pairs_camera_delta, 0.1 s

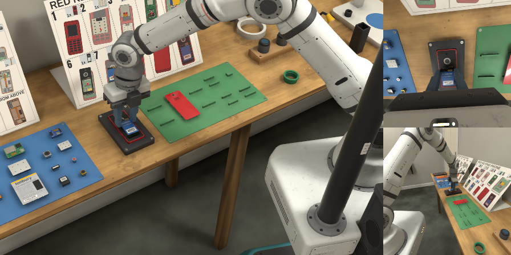R -173 -22 1460, -12 73 67, 81 -31 49, 33. Camera 1886, 6 -70 -72

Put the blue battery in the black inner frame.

position x=+0 y=+5 z=+5 grip=-3
